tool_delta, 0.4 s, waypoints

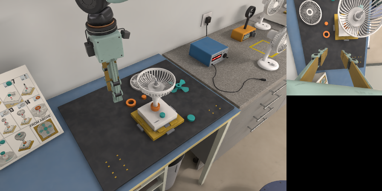R -119 511 563, 3 100 -3, 42 -4 -91, 62. Camera 689, -1 69 72, 100 2 0

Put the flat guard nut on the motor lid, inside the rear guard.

R512472529501500434500
